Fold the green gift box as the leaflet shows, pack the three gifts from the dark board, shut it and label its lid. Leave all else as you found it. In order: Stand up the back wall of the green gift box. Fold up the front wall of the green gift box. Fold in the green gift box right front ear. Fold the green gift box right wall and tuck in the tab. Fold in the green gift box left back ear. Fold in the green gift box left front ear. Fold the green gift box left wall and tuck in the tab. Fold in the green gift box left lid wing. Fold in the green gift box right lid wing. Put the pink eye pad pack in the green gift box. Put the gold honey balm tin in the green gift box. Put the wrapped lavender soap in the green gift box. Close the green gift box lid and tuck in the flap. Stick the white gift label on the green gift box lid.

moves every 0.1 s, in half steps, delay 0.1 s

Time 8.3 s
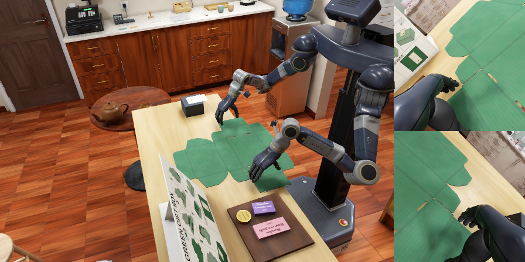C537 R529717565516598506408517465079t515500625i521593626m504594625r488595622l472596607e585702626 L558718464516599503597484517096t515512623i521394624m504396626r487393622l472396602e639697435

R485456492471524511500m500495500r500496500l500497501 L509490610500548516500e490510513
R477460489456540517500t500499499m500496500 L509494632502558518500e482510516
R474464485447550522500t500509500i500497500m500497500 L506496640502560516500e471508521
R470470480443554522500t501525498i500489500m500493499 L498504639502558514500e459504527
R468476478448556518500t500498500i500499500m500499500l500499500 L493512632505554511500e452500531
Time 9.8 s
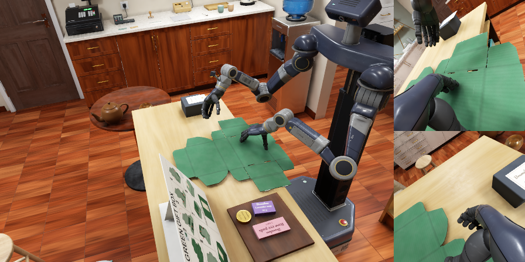C537 R504702555503554416428559535070t515504625i521589626m504589625r488590622l472591609e580705611 L557726521487599500579510439096t514514622i521394624m504394625r487393622l472396602e631705448

R470512503467508458500l500501500 L504520498491500527500t501497501
R472518499476506463500 L504520496494500521500
R472530497484504462500 L500520496495500511500
R472544497491500459500 Lt502496501m501499501
R474546497494498463500
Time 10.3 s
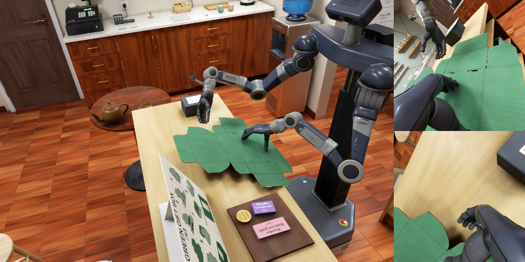C537 R497705554513527405456588519070t515504625i521589626m504589625r488590622l472592608e573700609 L558726521469595494576521438096t514514622i521394624m503394625r487393622l472396602e638709450

R480540496497496471500 Lt504496502
R492524497500498484500 Lt500495502m501498501
R498508500 Lt501495502
Lt502494502
hold
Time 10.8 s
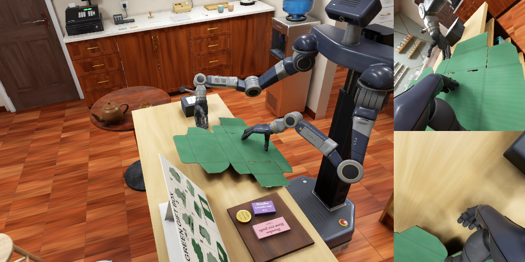C537 R493713554520520404476596515070t515504625i521589626m504589625r488590622l472592608e566693606 L558726521468595494576521438096t514514622i521394624m504394626r487393622l472396602e638709450

R500500496
R505500476 Lt503494502
R511500455 Lm501498500
R515500437 Lt503493502
R518502430e506514481
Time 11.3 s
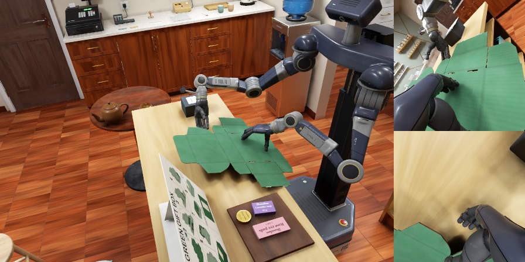C537 R495713547520521404476596516070t515504625i521589626m504589625r488590622l472592608e567696603 L558726521469595494576521438096t515514623i521394624m504394625r487393622l472396602e638709450

R520500434
R523500444500500502500 L496520496502500498500t503493502m501498500
R520498464497498510500 L494520495503500490500e493492493
R516498480496496516500 L493520495504500480500t503493502e477482491
R509498493497498512500 L490520497507500473500t503493502m501499501e467480492
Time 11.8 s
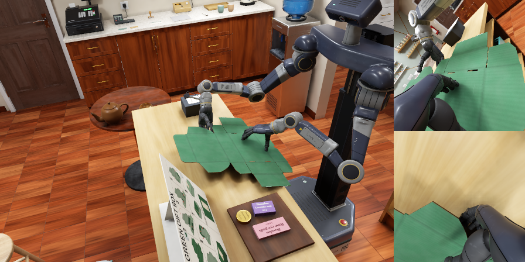C537 R500713533520521404471595515070t515504625i521589626m504589625r488590622l472592608e570700600 L558726521473596495576519438096t515513623i521394624m504393625r487393622l472396602e635707448

L490520497510498469500e466480494
L492520497510498469500
L494520497507500475500t502492502
L498520498504500484500
Rl500499500 Lt502492502m500499501
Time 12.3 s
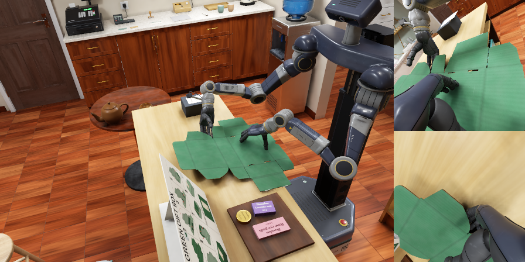C537 R501713532520521404467594513071t515504625i521590626m504589625r488590622l472592608e571702600 L557726521493600502579506439096t516513623i521394624m505393625r487393622l472396602e628702447

Lt501491502
Ri501498500l500499501 Lm499499501
Rl500501500 Lt501491502
Rl500499500 Lt501492502m499500502
Lt501493502
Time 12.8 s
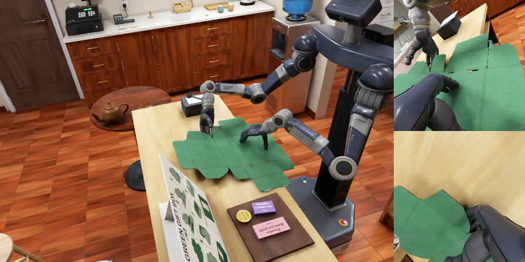C537 R501713532520520404467594513070t515504625i521590625m504589625r488590622l473591608e571701600 L557725520494600503579506439096t516512623i521394624m505393625r487393622l472396602e628702447

Lt501495501
Rl500501500 L500522500t501496500m499500501
Rl499502499
Ri500498499l500501500
Rl500499500 Lt501494502
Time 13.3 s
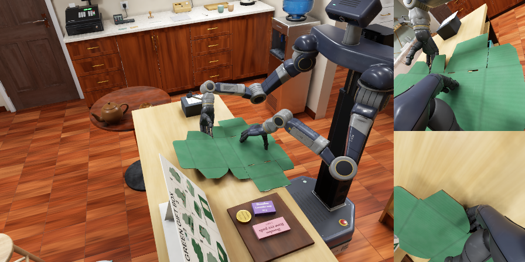C537 R501713532520520404467594513071t515504625i521590625m504589625r488590622l472592608e571701600 L557725521494600503579506439096t515513622i521394624m504393625r487393622l472396602e628702447

Rl500501500 Lt501494502m499501501
Rl500498500
Ri500498501
Rl501497501
Ri499497501l500501500
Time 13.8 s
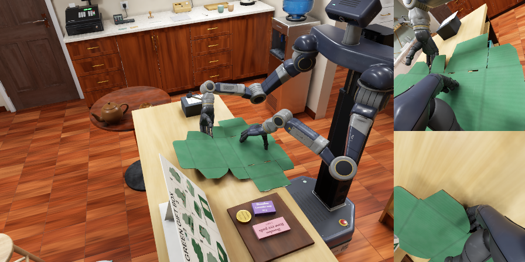C537 R501713532520520404467594513071t515504625i521590625m504590625r488590622l472590608e571701600 L557725521494600503579506439096t515513622i521394624m504394625r487393622l472396602e628702447

Rl500499500 Lt500494501
Rl501495501 Lt500495501
hold
R510492501499494510500l501497501 Lt500495501m499501501
R524480505495488524500i500498500l501497501 Lt500494501
